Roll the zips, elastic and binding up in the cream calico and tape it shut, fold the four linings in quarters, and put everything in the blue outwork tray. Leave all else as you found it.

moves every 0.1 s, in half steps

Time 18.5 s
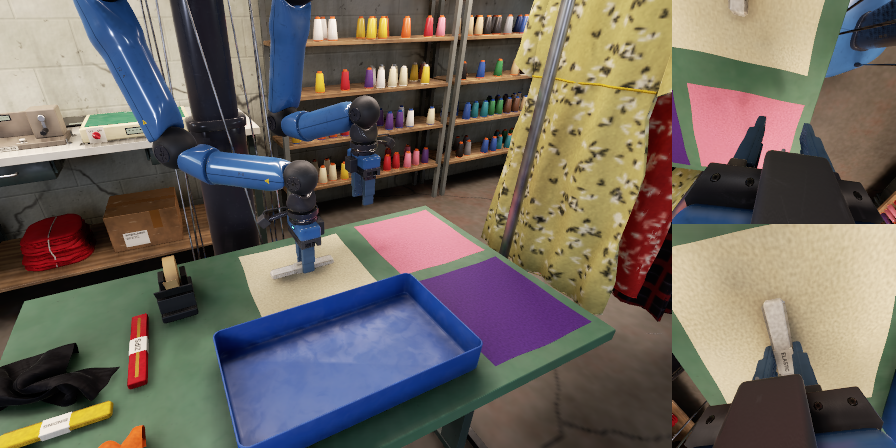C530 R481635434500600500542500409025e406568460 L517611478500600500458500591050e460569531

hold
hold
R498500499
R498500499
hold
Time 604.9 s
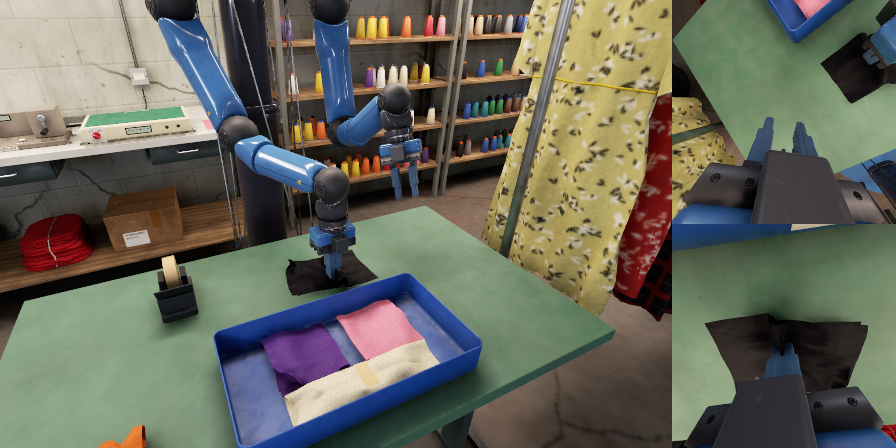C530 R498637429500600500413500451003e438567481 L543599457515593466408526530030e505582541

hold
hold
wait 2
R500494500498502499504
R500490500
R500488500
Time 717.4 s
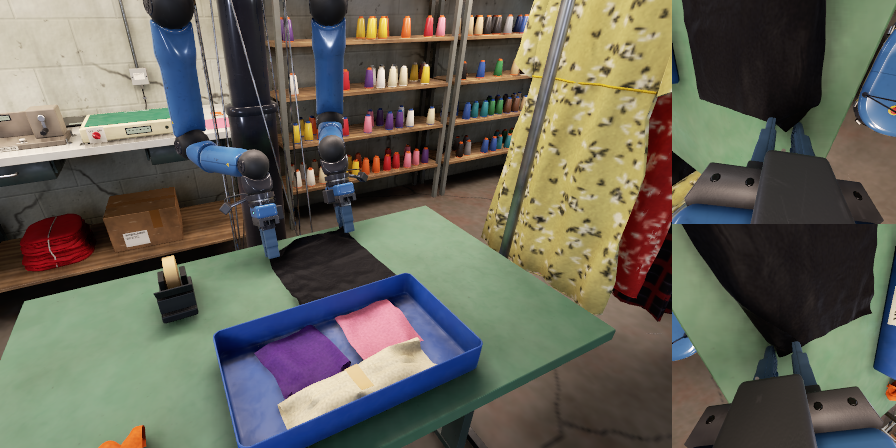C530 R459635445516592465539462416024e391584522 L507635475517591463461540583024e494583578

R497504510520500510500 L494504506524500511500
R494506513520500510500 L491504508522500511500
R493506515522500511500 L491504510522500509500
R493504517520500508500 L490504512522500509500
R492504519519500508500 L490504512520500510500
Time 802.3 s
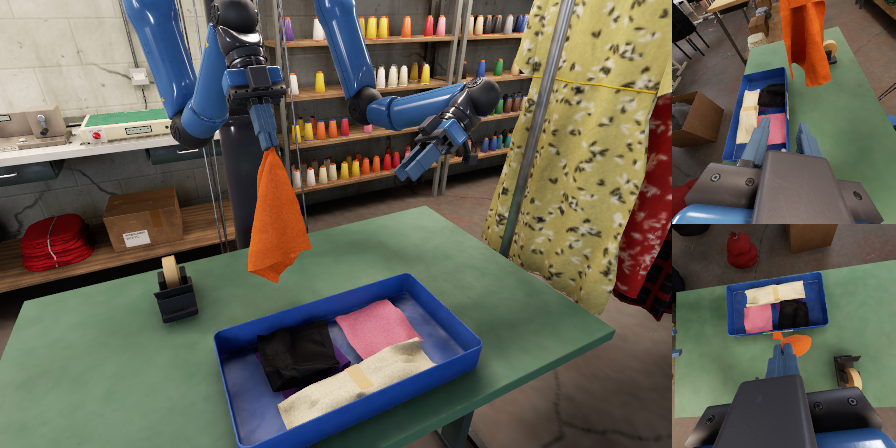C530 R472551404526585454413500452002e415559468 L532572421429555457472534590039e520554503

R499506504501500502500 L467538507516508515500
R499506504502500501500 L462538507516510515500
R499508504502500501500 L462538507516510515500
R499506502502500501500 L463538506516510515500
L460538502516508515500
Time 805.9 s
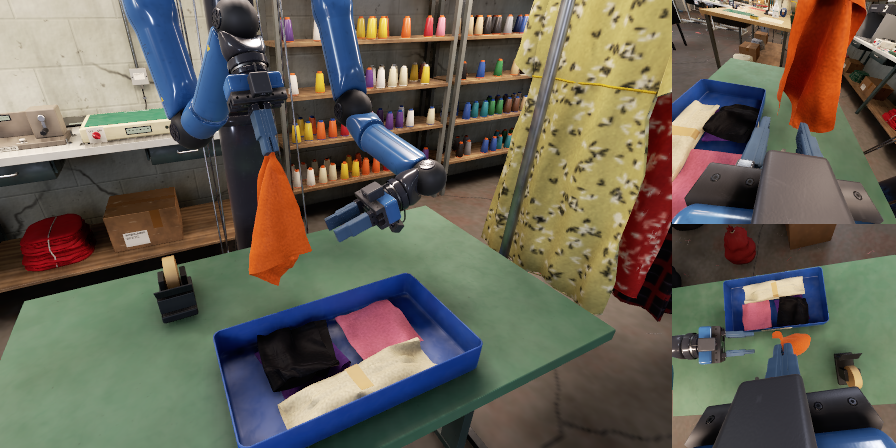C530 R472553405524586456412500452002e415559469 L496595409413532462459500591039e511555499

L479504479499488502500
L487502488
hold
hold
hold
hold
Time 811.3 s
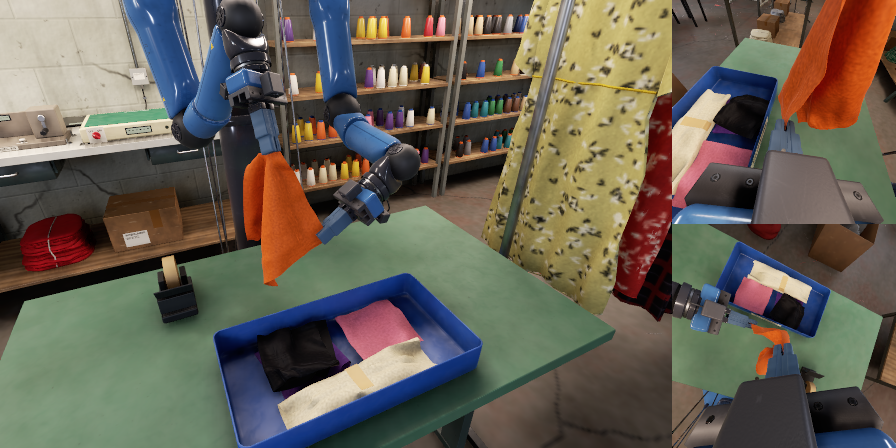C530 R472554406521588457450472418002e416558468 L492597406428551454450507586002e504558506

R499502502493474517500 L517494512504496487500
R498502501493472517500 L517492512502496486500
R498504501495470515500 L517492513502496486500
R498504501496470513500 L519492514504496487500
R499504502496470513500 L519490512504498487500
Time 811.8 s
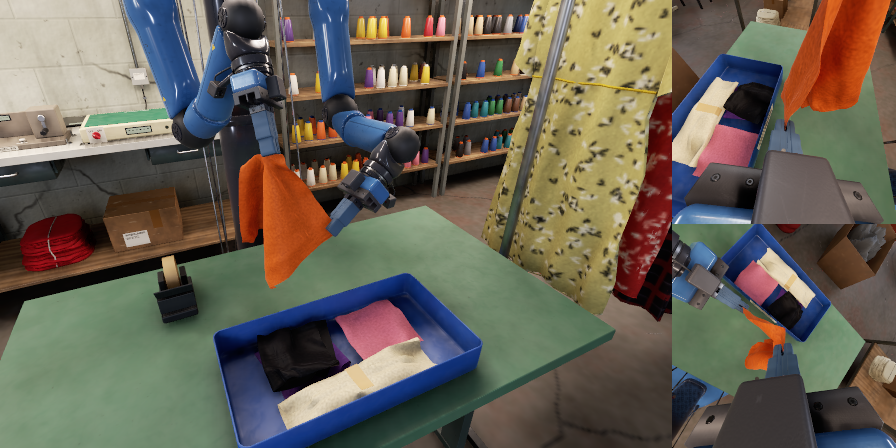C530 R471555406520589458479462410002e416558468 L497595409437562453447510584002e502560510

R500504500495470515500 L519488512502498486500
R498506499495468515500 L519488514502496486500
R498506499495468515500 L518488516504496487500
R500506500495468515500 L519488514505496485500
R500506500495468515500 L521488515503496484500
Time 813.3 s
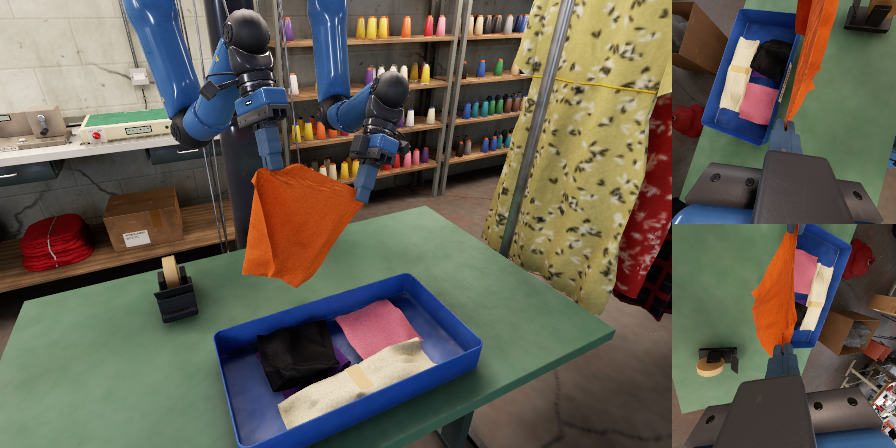C530 R472562407517592465574464442002e415558468 L512584421474585454448528581002e499561517

R504512501496468513500 L515484513502500486500
R505510504498468514500 L514484510502500486500
R507508504498468514500 L512484510500498485500
R508510502496468513500 L511486512500498485500
R506510502497470511500 L511486512500498485500
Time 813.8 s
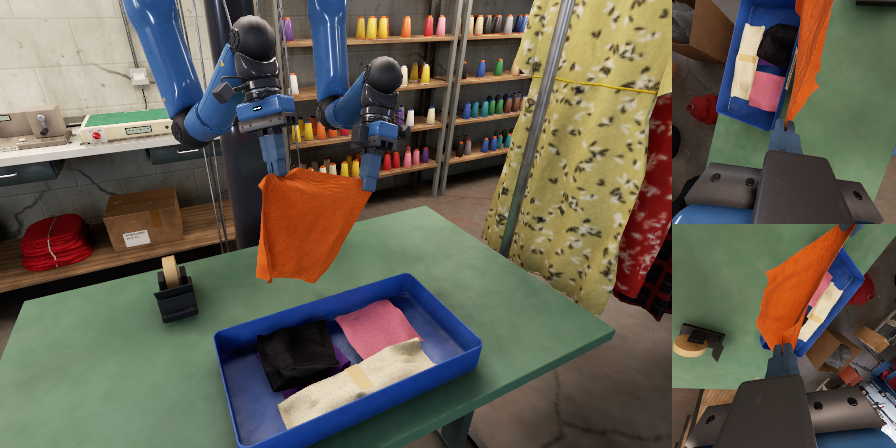C530 R474565407515593467591474469002e416558468 L516580424486588455452534581002e498561519

R505508504497472510500 L511486512502498486500
R507508504497472510500 L510486509502498486500
R507508504499472510500 L510486507500498485500
R507508504499472510500 L510488509500498485500
R507508504497474510500 L508488509502498488500
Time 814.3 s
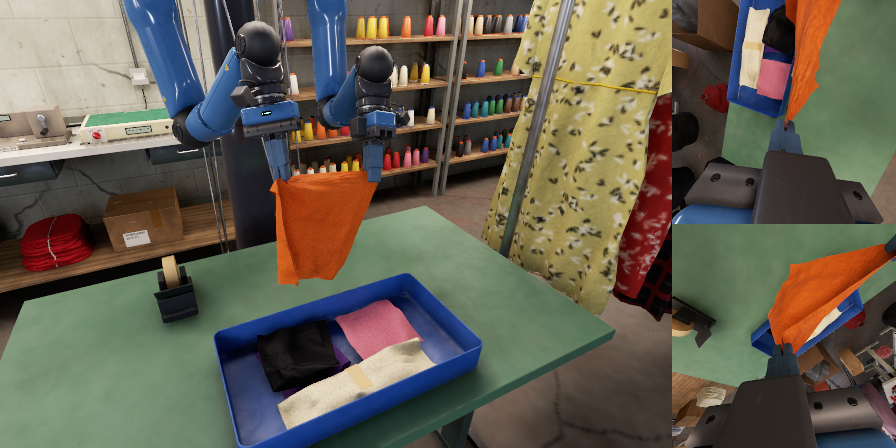C530 R476568408515594469598483495002e416558468 L519576427499589455455540580002e497561520

R507506504497474510500 L508488509502498488500
R505506504498476508500 L508488507502500488500
R506506502498478508500 L507490506502500488500
R507504504498478508500 L505492506499498489500
R507504504498478508500 L507492506499498489500
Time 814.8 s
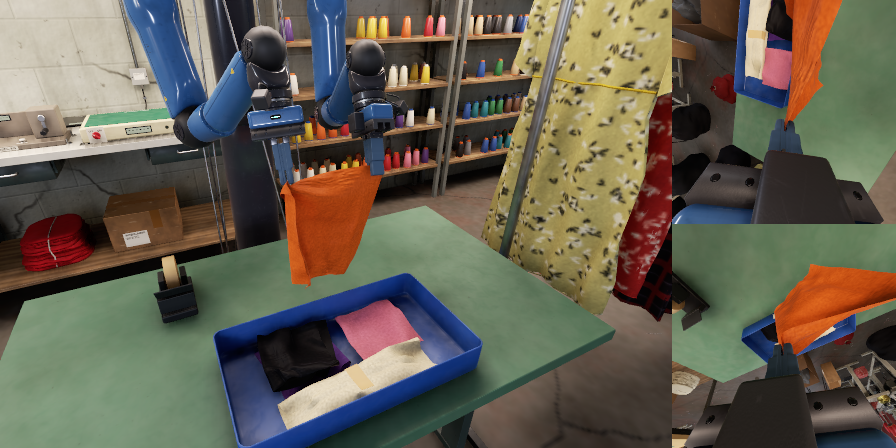C530 R478569409514594470598491518002e417558468 L520573428510589456459544580002e497562520

R507504504498480506500 L507492506501500490500
R505504504498482506500 L505492506501500490500
R505504504500482506500 L505492506500498492500
R506502502500484506500 L505494506500498492500
R504502501498486506500 L503496505500500494500
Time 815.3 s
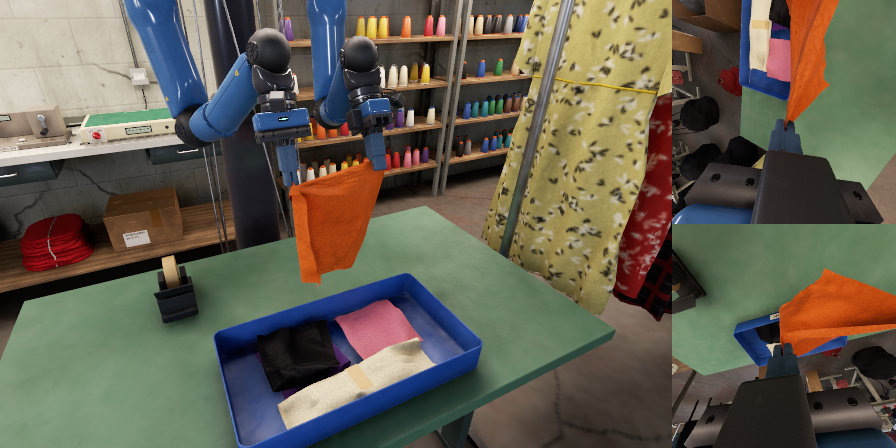C530 R479571410513595472593497535002e418558468 L522571430518588457462547580002e496562521

L501496502501500496500
R499500502500496500500
R500498500500498500500
R500500500
hold
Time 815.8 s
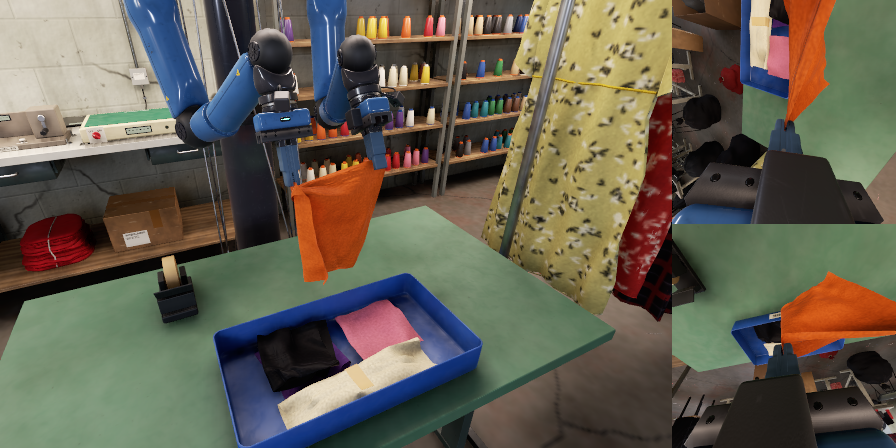C530 R480571410513595472592499539002e418558468 L522571430520588458463547580002e496562521

hold
hold
hold
hold
hold
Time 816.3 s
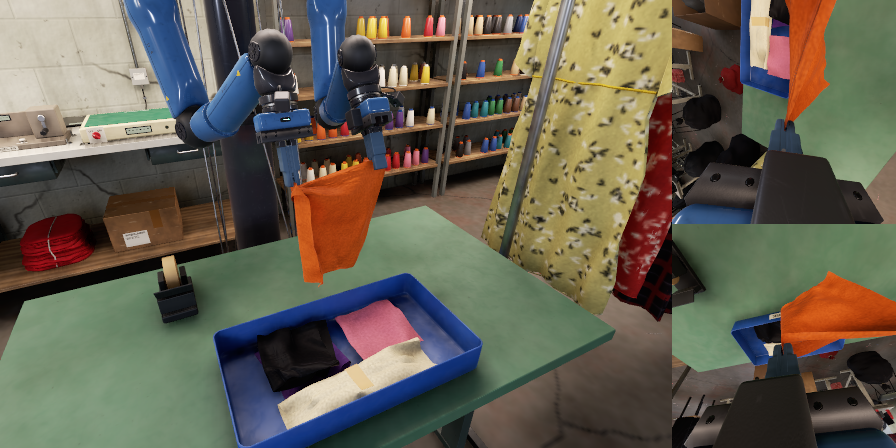C530 R480571410513595472592499539002e418558468 L522571430520588458463547580002e496562521

hold
hold
hold
hold
hold
R500498500504512493500 L501500496
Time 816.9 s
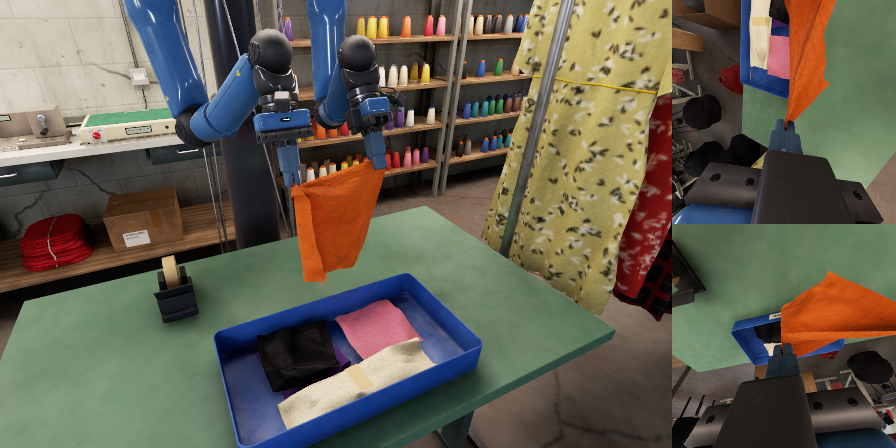C530 R480571410513595472592499539002e418558468 L522571430520588458463547580002e496562521

R501498498508522486500 L504500495
R499500498509526484500 L504500493
R499500498509526484500 L502498492
R501500498510526482500 L502498492
R501500498510526482500 L502498492
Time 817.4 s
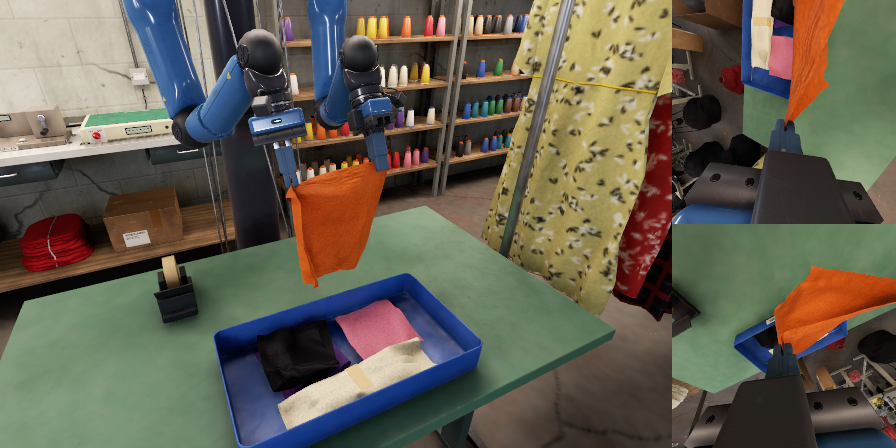C530 R480571409521595476597482516002e416558468 L523571428520588458463547580002e496561519

R501500498509524484500 L502500492
R501500498509524484500 L502500494
R501498498510526482500 L502500494
R501498498512526483500 L504498493
R501500498513526485500 L504498493
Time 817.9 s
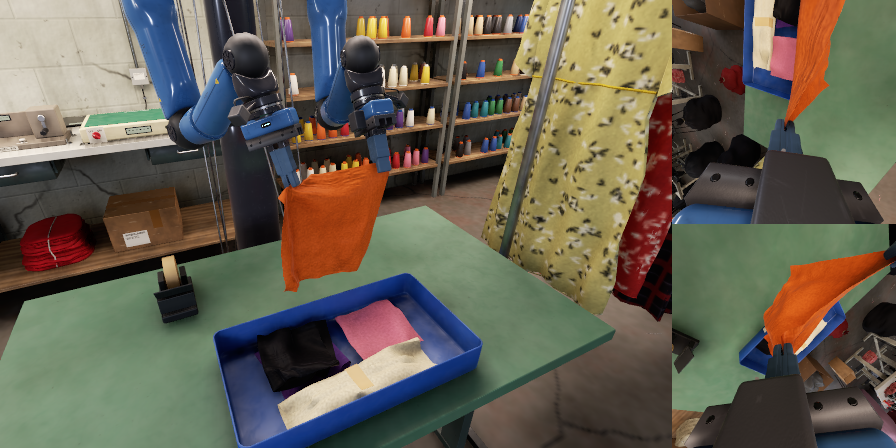C530 R480571409531593479594466490002e413559468 L524571426520588458463547580002e497561517

R501500498512526487500 L502500492
R501500498512524487500 L502500492
R500500500512524487500 L502498492
R500500500515524486500 L502498492
R501498498515524486500 L502500494
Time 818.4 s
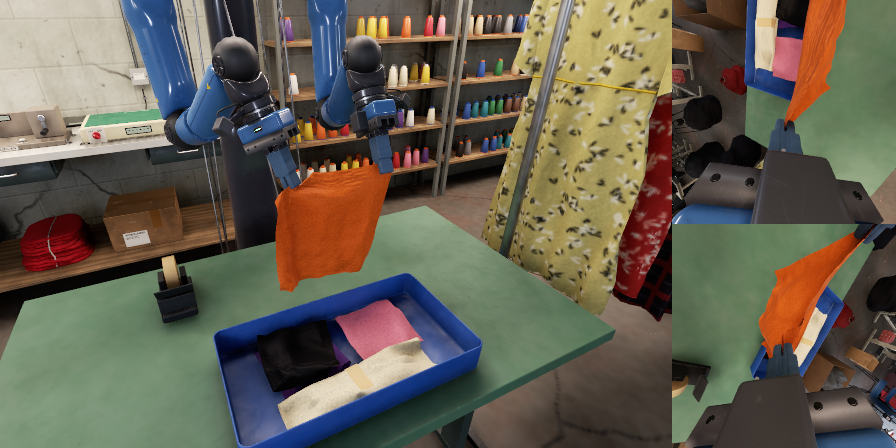C530 R480571409538591482583458464002e411559469 L525571424520588458463547580002e497561515

R501498496512526487500 L504500495
R501500498512526487500 L504498493
R501500498512524487500 L502498492
R501500498512522487500 L502500494
R500500500509514492500 L501500496
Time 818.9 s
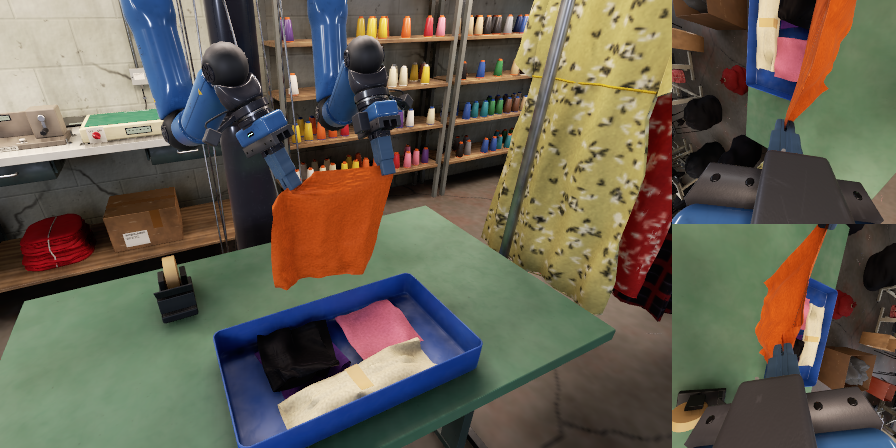C530 R480571408546587483566454441002e409560470 L525571422520588458463547580002e498561514

R500498500
hold
hold
hold
hold
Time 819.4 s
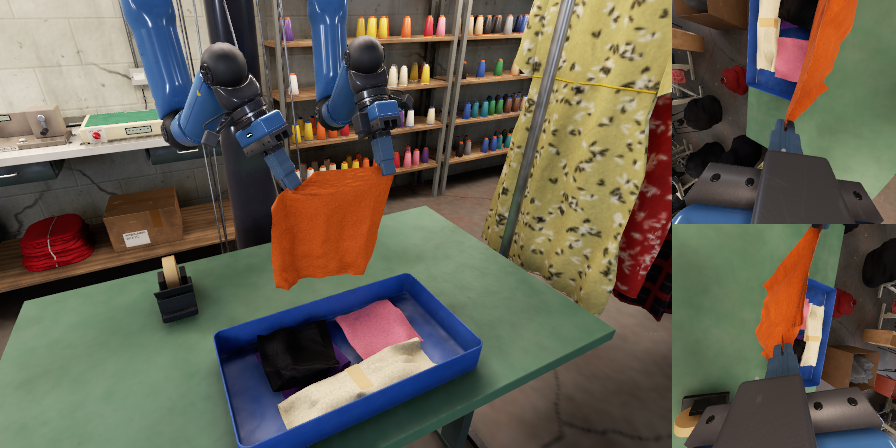C530 R480571408546587484564454439002e409560470 L526571422520588458463547580002e498560513

hold
hold
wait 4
R501502498 L501500498
R505508489 L507508485
R508514480 L512516474
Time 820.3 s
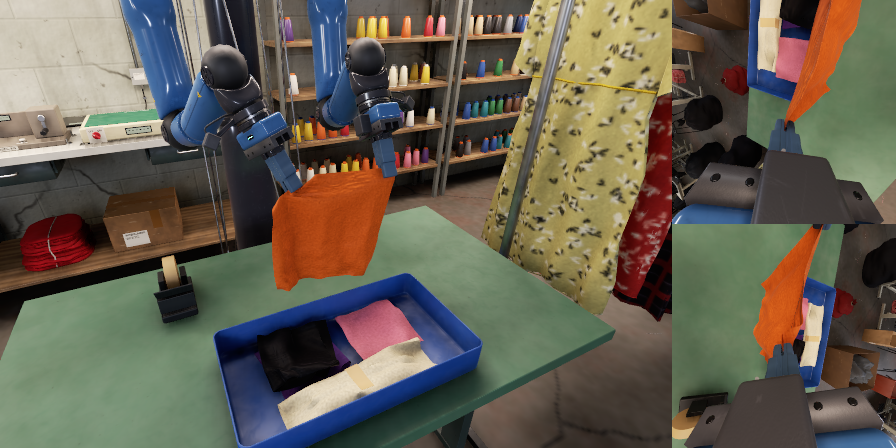C530 R481572406546587484564454439002e409560469 L526572420520588458463547580002e498560513

R508522481 L511522476
R506526487 L510524482
R502532494 L504530493
R500538500 L500536500
R499540504 L497536503
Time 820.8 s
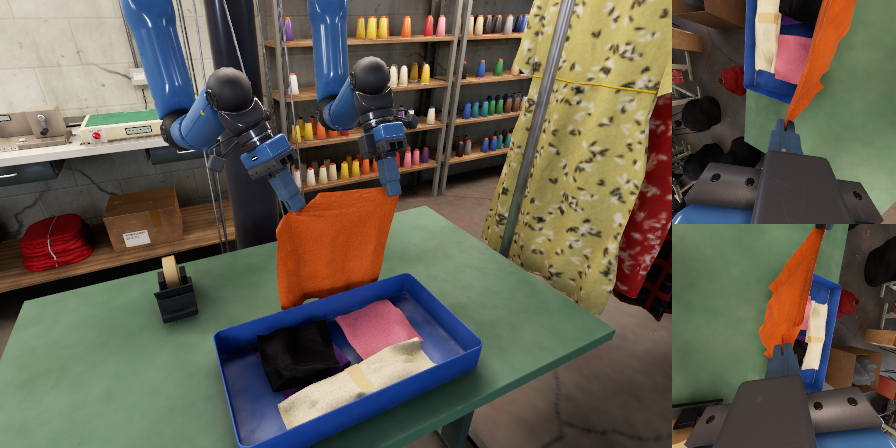C530 R482581404546587484565455439002e408560470 L528581417520588458462547580002e498560512

R499534504 L497532503
R496524505 L496524507
R495516509498498501500 L495514511
R491510516497496503500 L492508520
R489506524497496503500 L487504529
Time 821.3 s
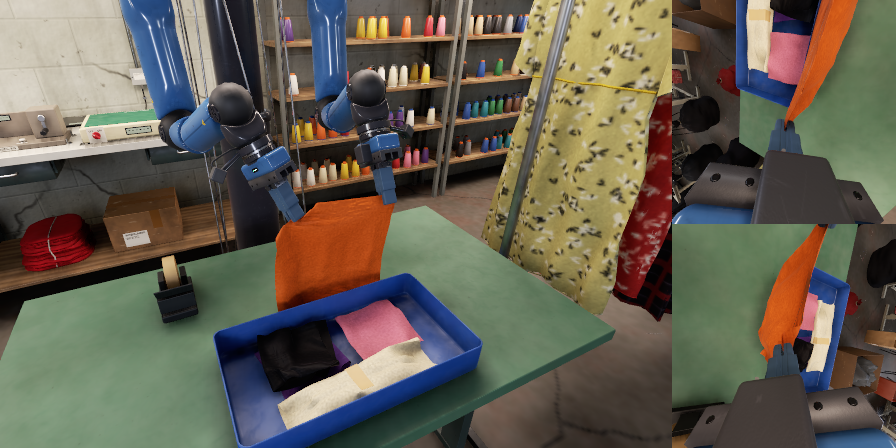C530 R481586406545588483566454441002e406561474 L526586420520588457463547580002e497561518

R487506529497496503500 L483502535
R487508529497496503500 L482504538
R487508529497496503500 L483506537
R487510529497496503500 L483508535
R488514528497492503500 L486512533
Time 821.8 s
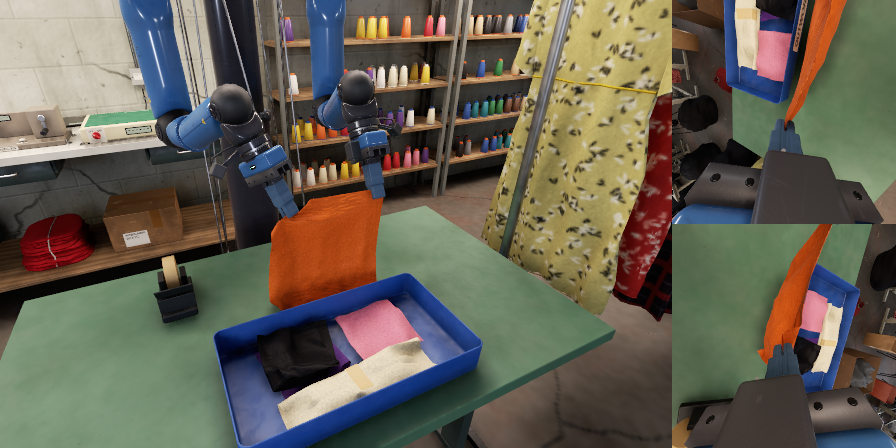C530 R477589415543588482570455445002e401562480 L522587430520588457463547580002e494562528

R488518526494490505500 L486516533
R488520526494490507500 L484520533
R488522526496490507500 L484522533
R488524526496490507500 L486524533
R486526527494490507500 L484528533
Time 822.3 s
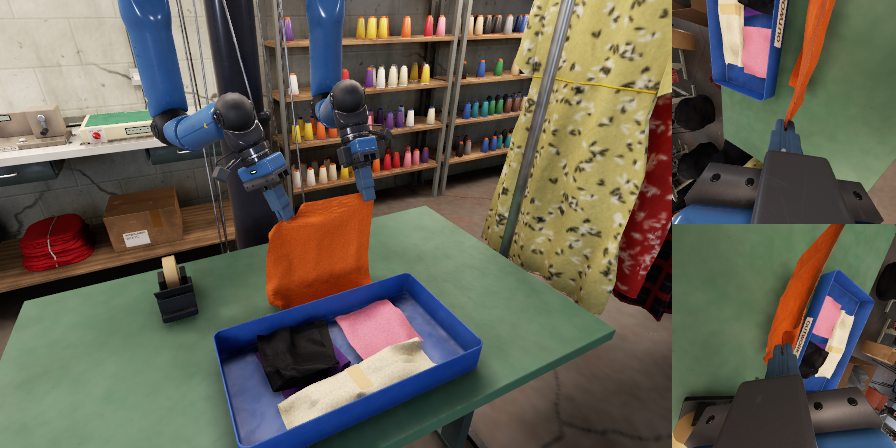C530 R474595422539590482578457455002e395562485 L518594439520588458463547580002e492562539

R486528527494488507500 L484530533
R488528526494490507500 L486528533
R493516517497494503500 L492516520
hold
hold
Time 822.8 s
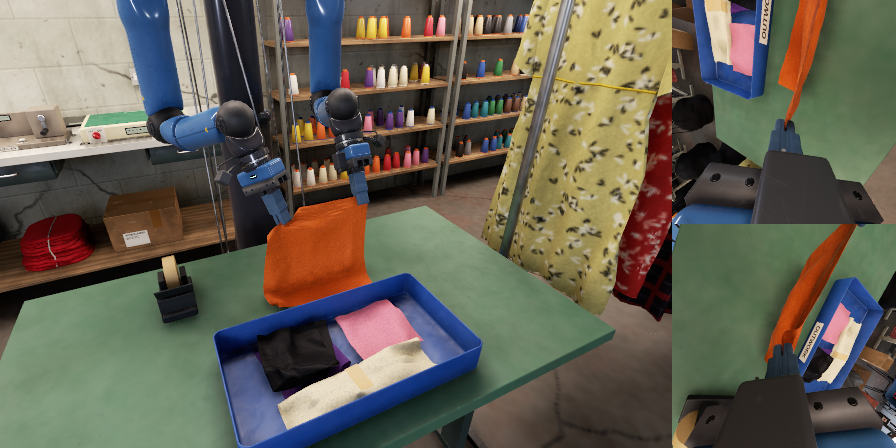C530 R472600426538591481582458461002e391562489 L515598445520588457463547580002e491560548

L501500498
hold
R500500500
hold
hold
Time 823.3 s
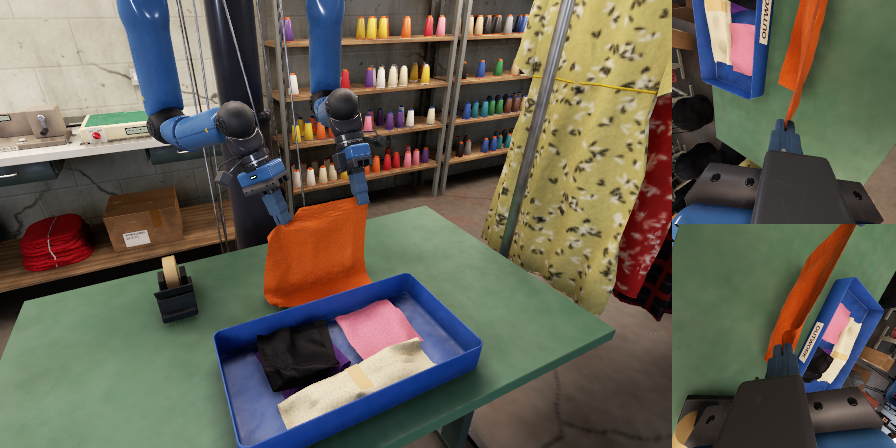C530 R472600426538591481582458461002e391562489 L515598445520588458463547580002e491560547

hold
hold
hold
R492516512496492505500 L492516514
R486532527495484511500 L483530528
R482538532494480513500 L479536533
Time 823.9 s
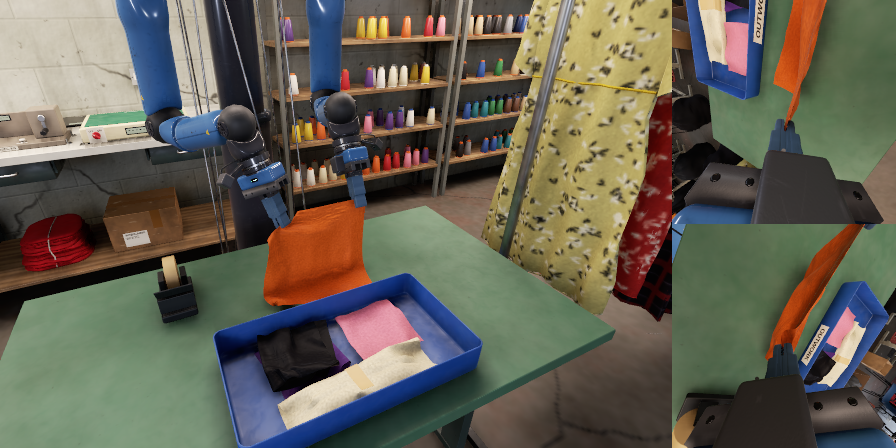C530 R470604428535592482586461467002e389562491 L513602448520588458462547580002e491560551

R482536532492480512500 L481536534
R483538530492480512500 L481538534
R483540528494480513500 L482540532
R483540528494480513500 L482540532
R483540530494480513500 L482540532
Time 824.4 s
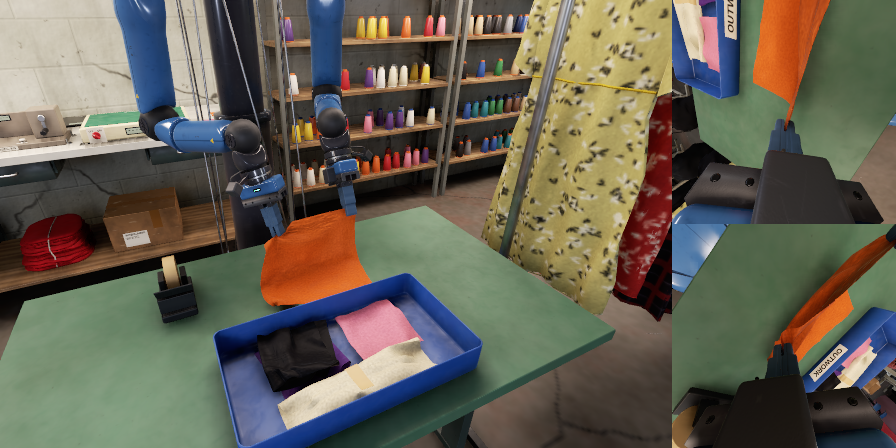C530 R465614437527594481594470486002e384561493 L508612457520588458463547580002e492557561

R483540530494480513500 L481542534
R482542532496480513500 L481542536498500499500
R484542533496478513500 L479544535
R484542531496478513500 L481544534498500499500
R485540529498480514500 L482542532
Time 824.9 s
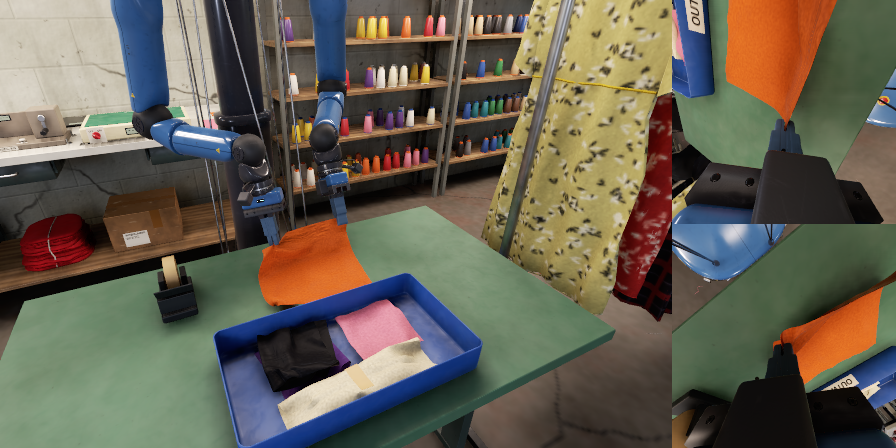C530 R461626446519596481598482507002e380560494 L503625466520588457463548579002e497553569

R484536524498480514500 L484540531
R487532523498478514500 L488536526498502499500
R489530522500478513500 L489532522
R491526516500478513500 L490526520498500499500
R494520513500480513500 L491522516
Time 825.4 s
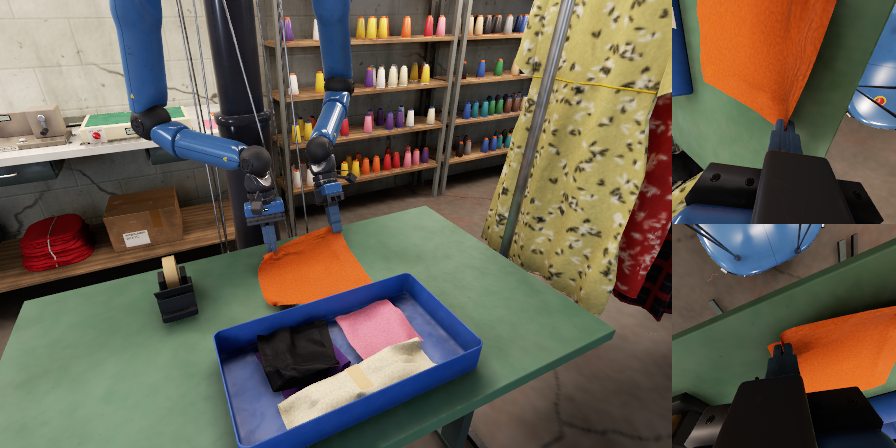C530 R457635452510598483596495527002e380560492 L499634473521587455463549579002e503552572

R495512509502488507500 L495514509498500499500
R499504504501496502500
hold
hold
R498502499502500501510
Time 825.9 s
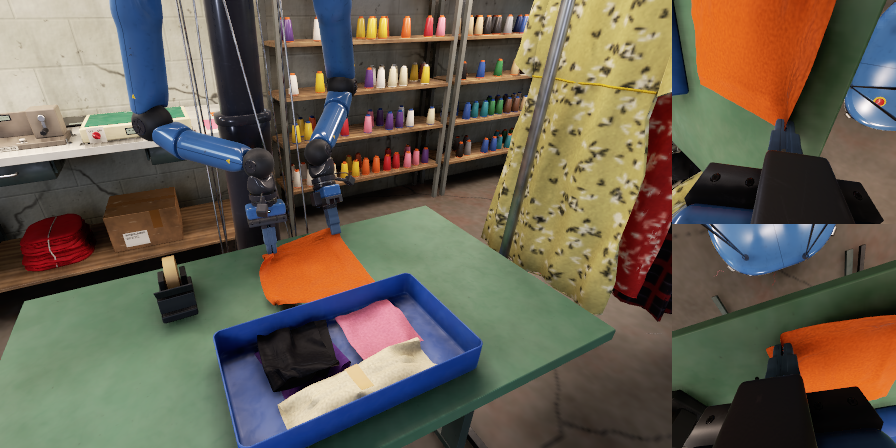C530 R457636453507598484595498533002e380561491 L499636474521587454463550578002e504552572

R496502499506500502514
R494502498507500504500
R495502496505500504515
R495500496506500502500
R494500498506500502507
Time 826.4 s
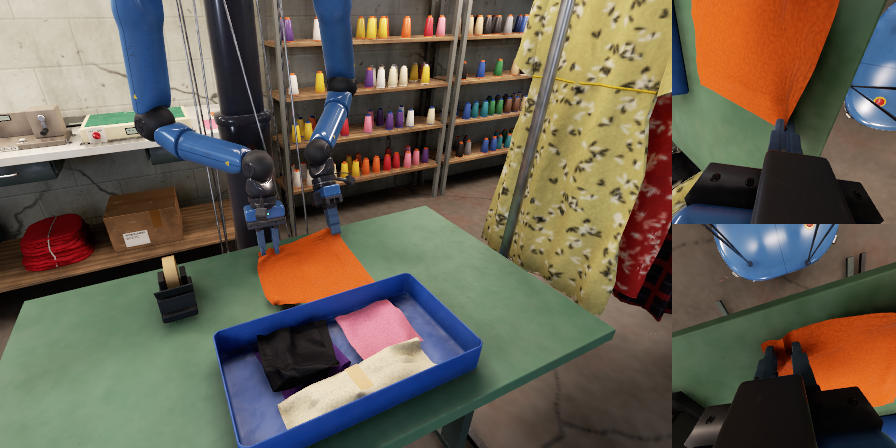C530 R456637452505599489594499533024e382561491 L499636474521587454463550578002e504552572

R492500498
R493500496504500501508
R493500496504500501500
R491500495503502503507
R490500497503500503500
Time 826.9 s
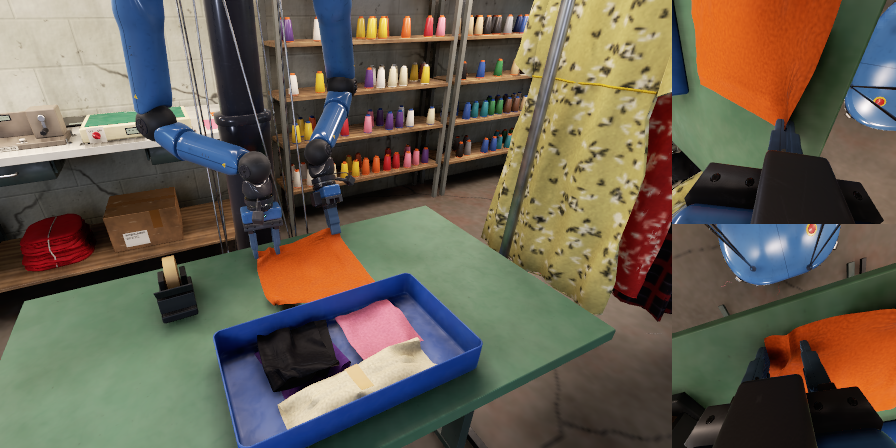C530 R453637451503600493595499532046e383561492 L499636474521587454463550578002e504552572

R490500497504500501503
R489500497
R491500495502500501503 L499498502500500500510
R491500495 L499498502500500500507
R491498495500500500497 L500498500502500501514
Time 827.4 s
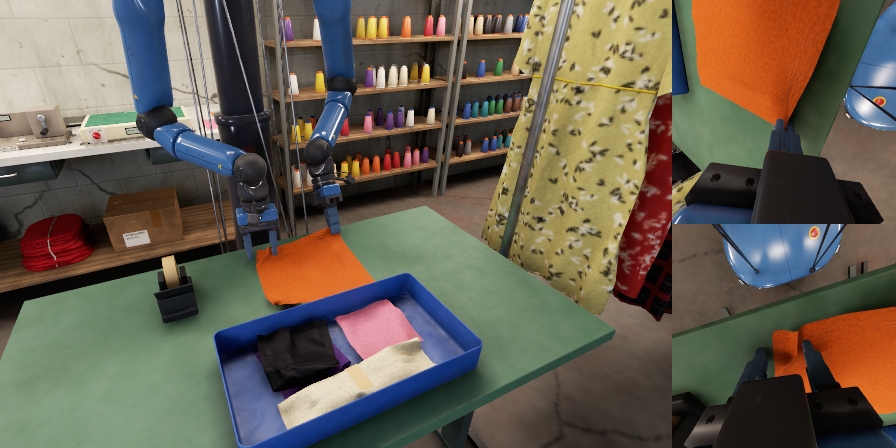C530 R451637450502600495595499532052e383561493 L499636475521587454463550578002e504551572

R492492498500502500500
R495486496500504500494 L500496500502500501515
R497478497500504500500 L500496500
R497474497500506500500 L499496502502500501518
R501474496500514500500 L495496509507500504500
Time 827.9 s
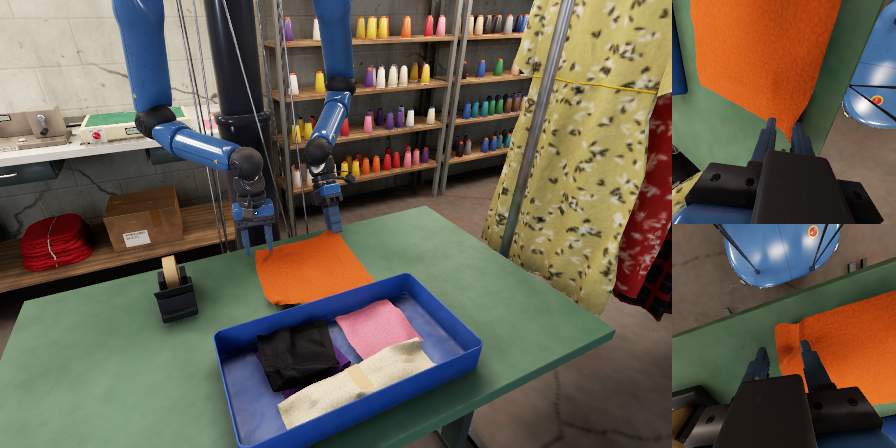C530 R450633449502600495596499529046e381560494 L499635475520588456463548579026e504552572

R504476495500522500495 L493498517515500507500
R507476492501524498500 L492500520519500508500
R509478490501524498500 L490498520518500510503
R512478487500524500500 L491488516518500510500
R514478488500524500495 L494480513519500508500
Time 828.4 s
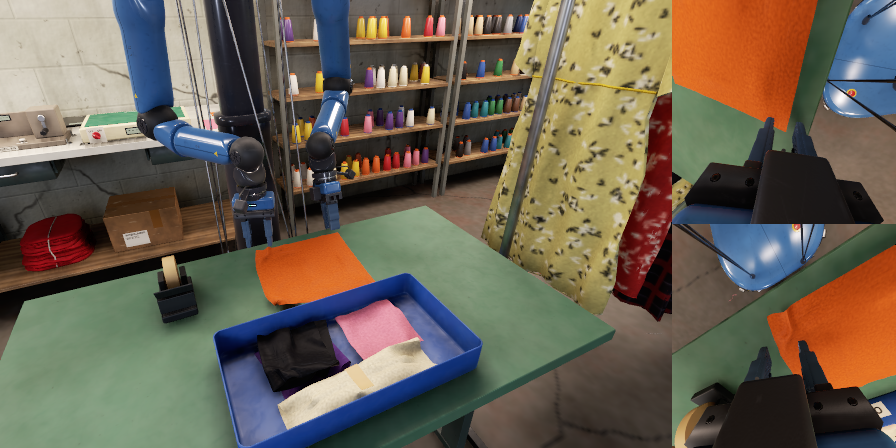C530 R452626447502600495600498507041e383561493 L496634480513595470460532586029e500552572

R517476486501526498500 L495468509517500507500
R519478487501524498500 L496462505515500507500
R511488491500514500500 L499474504509500505500
hold
L499500502502500501500
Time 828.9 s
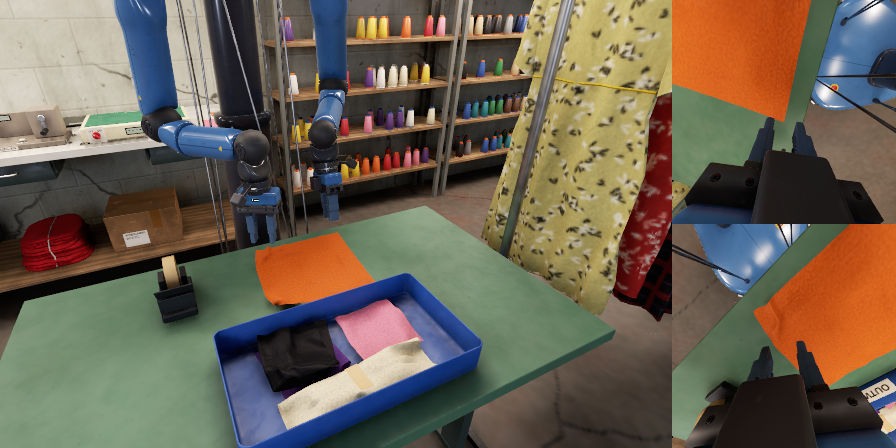C530 R455622444502600495600497491036e387561491 L496627481508598480459521589029e497553570

L500500500
hold
R501500498500502500500 L501498496500500500503
R507500492502516501500 L504492480504500501500
R512500483502530499500 L507486462508500502504
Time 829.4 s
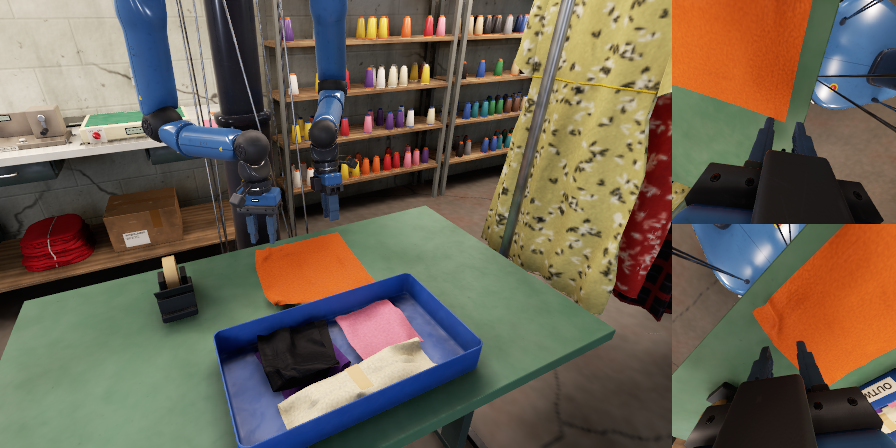C530 R455622443502600495599498486036e388562490 L496626479508598482459520589029e496554568

R511500476502536499500 L509486455508502502500
R512502474502536501500 L509488455508502502500
R513504479502536501500 L509490457509502505500
R512502483502536499500 L508494459509502505500
R509502484502536499500 L508496461508500502500
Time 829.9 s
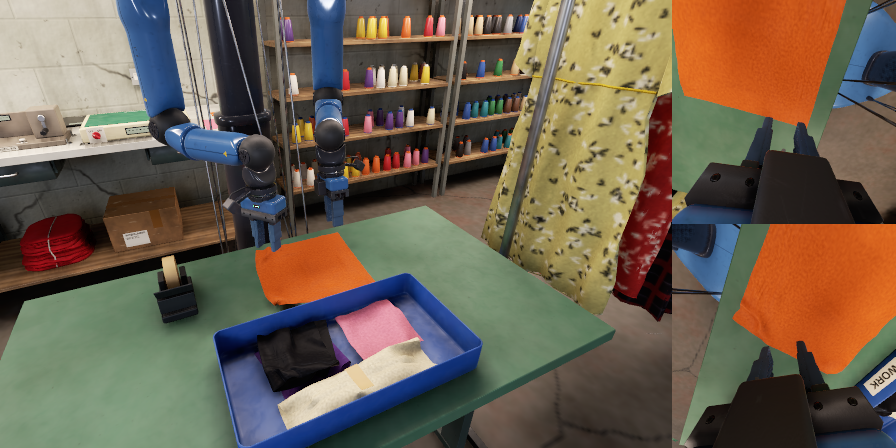C530 R459623437501600497588498453036e394562487 L499623467504599490460511591033e493559553

R509502484502536501500 L507500462506500502500
R509504484502534501500 L509502463504500501500
R509506484502534501500 L509504463504502501500
R507508485502534501500 L507506464505502504500
R506510487500534500500 L507506464505500504500
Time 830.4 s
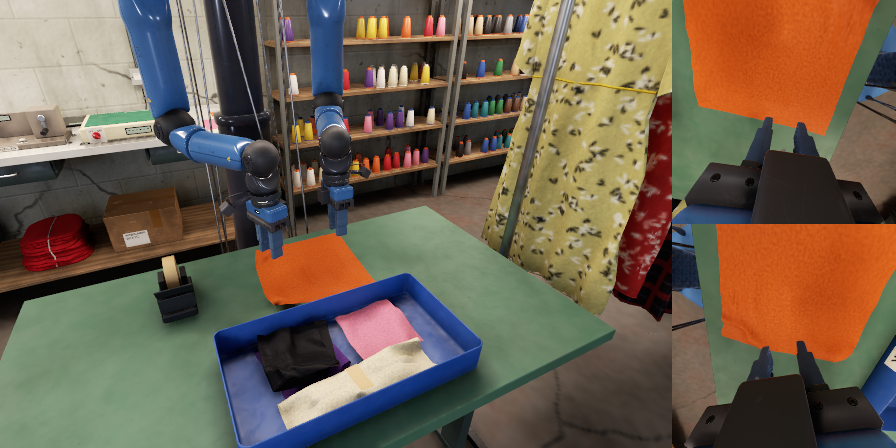C530 R461625433500600499568499427036e398562483 L501624457502600495460505592033e493562539

R506512487500534500500 L508508467504500501500
R505512489500534500500 L507512469504502501500
R505512491501534498500 L507514469506502502500
R505512491501530498500 L507514471
R502508494502518501500 L503510482502500501500
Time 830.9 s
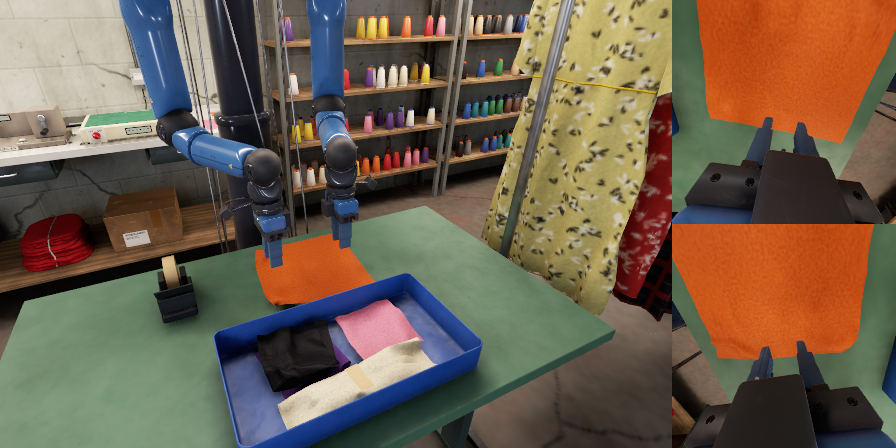C530 R463628430500600499541499409036e401562481 L503628448500600499461501592033e494562528

R501502498
hold
hold
hold
hold
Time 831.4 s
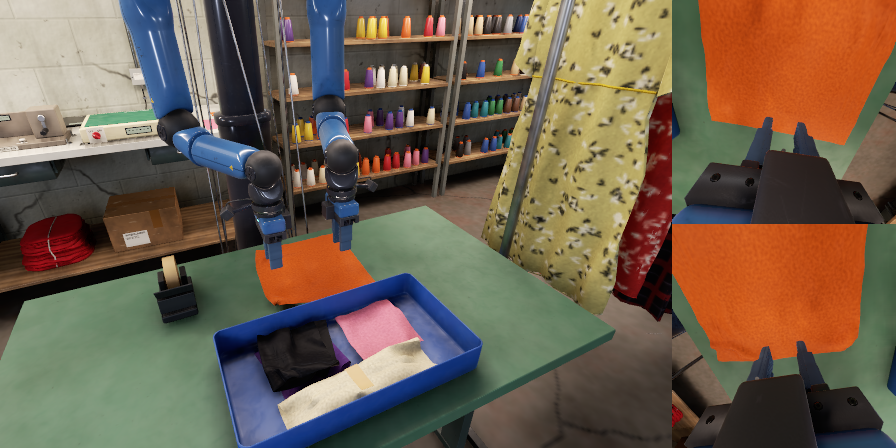C530 R463628430500600500539500408036e401562480 L503628447500600500461500592033e494562527

R500510500 L500510500
R500522500 L500522500
R500524500 L498524499
R498520499 L498520499500498500500
R498518499 L500518500
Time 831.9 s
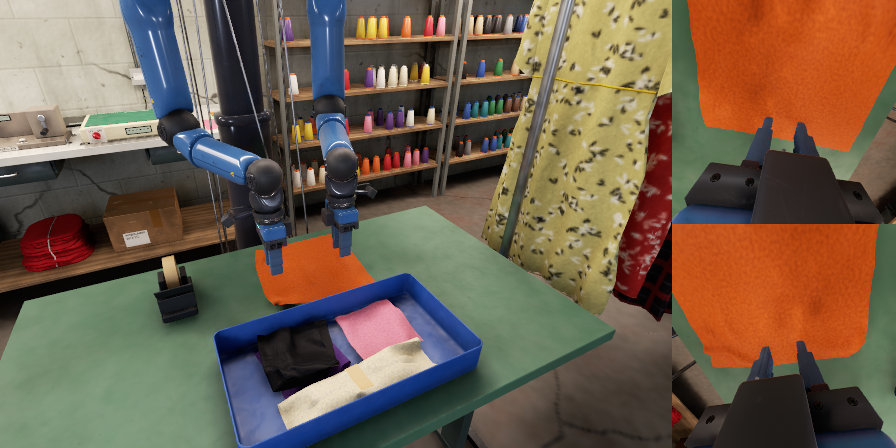C530 R462633430500600500539500408036e402562480 L503633447500600500460500592033e494562526

R500516500 L500516500
R500514500498498499500 L500514500
R500512500 L500514500
R500510500500500500500 L500512500
R500510500 L500510500
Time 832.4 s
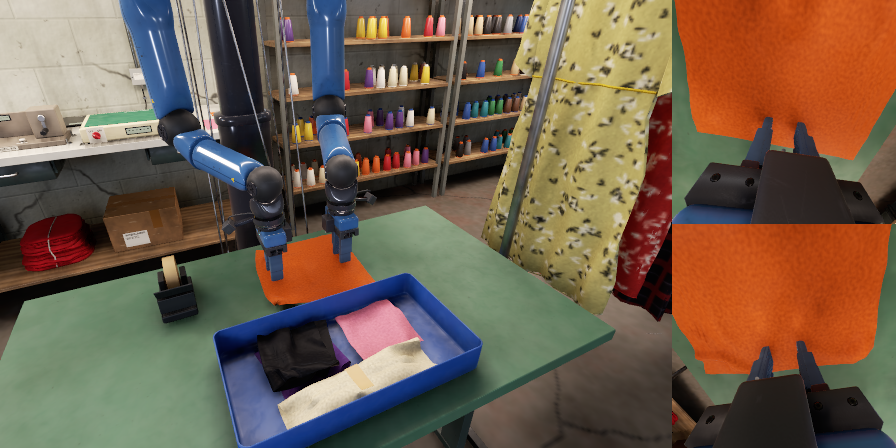C530 R462637430500600499540500408036e402562480 L503637447500600500460500592033e494562525

R500508500 L500508500
R500506500 L498506499
R500504500500500500497
R500504500500500500508
hold
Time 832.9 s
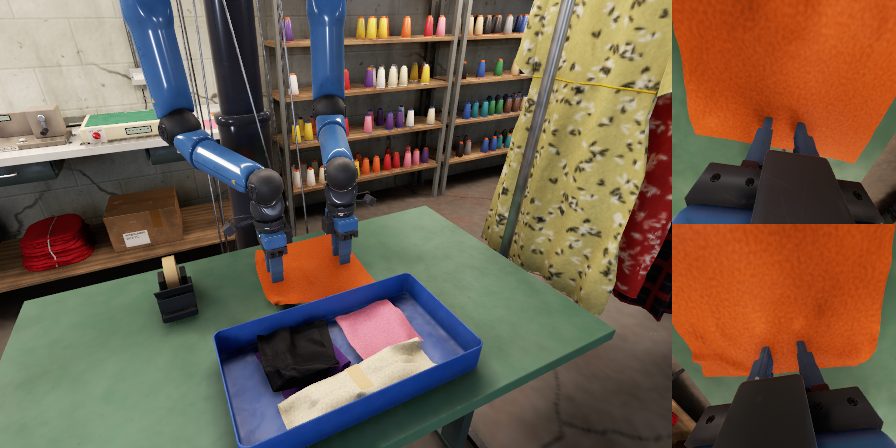C530 R462638430500600500540500408036e403562479 L502638447500600500460500592033e494562525

hold
hold
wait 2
R499504502500500500495 L500504500499500502495
hold
R500504500500500500495 L500504500500500500500
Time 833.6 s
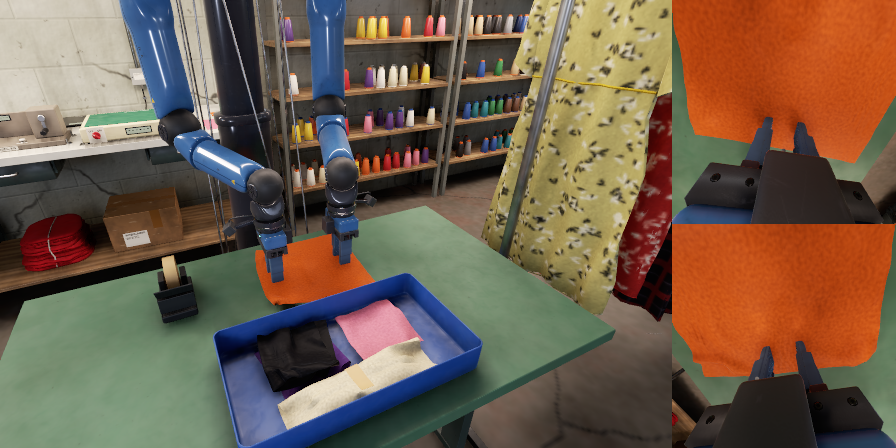C530 R462638430500600500540500408034e403562479 L502638447499600500460500592033e494562525

hold
R500504500500500500495 L500504500500500500495
R498504499500500500495
R498504499500500500495 L500504500500500500495
R499504502500500500495
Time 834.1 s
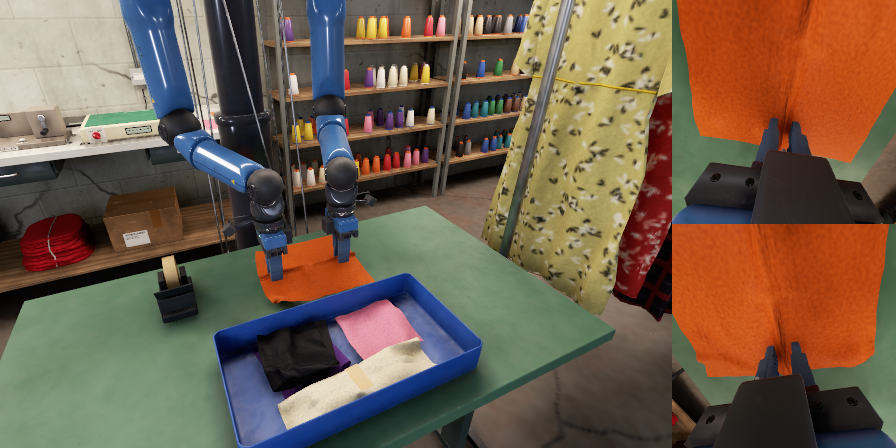C530 R462638429500600500540500408022e403562479 L502638447500600500460500592018e494562525

R499504502500500500495 L500504500500500500495
R500504500500500500495
R498504499500500500495 L501504502500500500496
R498504499500500500495
L500504500500500500497
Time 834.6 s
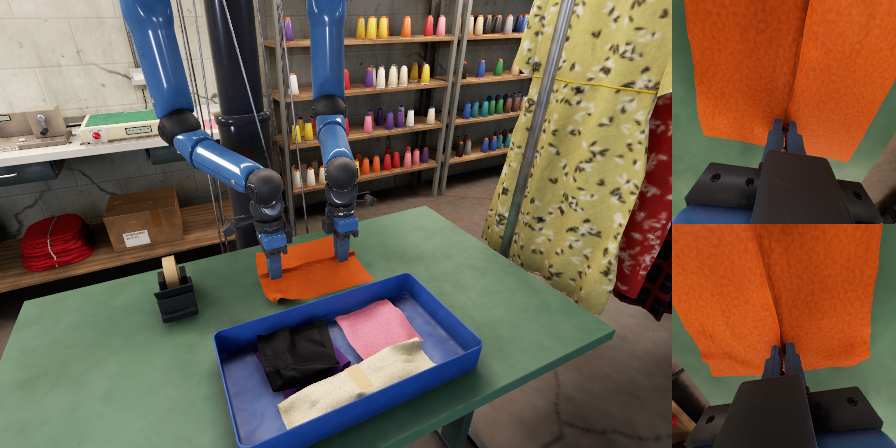C530 R462638430500600500540500408008e402562480 L502638447500600499460500592008e494562525

R500504500500500500497
L500504500500500500497
R500504500500500500497
hold
L500504500502500501504
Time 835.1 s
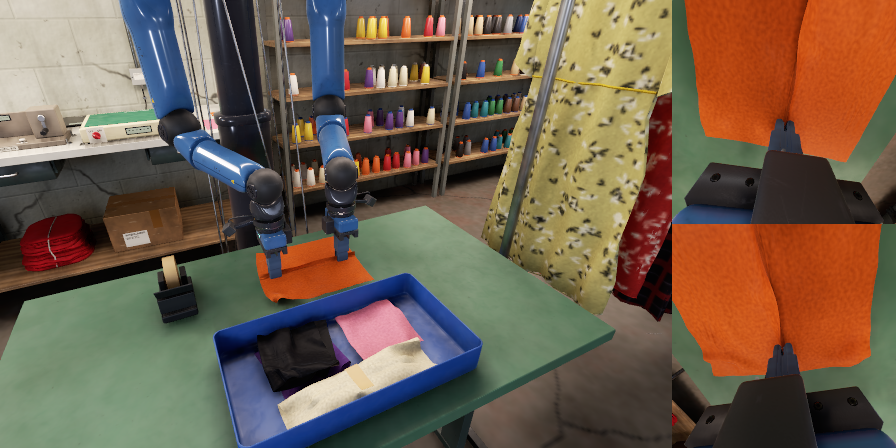C530 R462638430500600500540499408002e402562480 L502638447500600499460501592002e494562525

R500504500500500500504
hold
hold
hold
hold
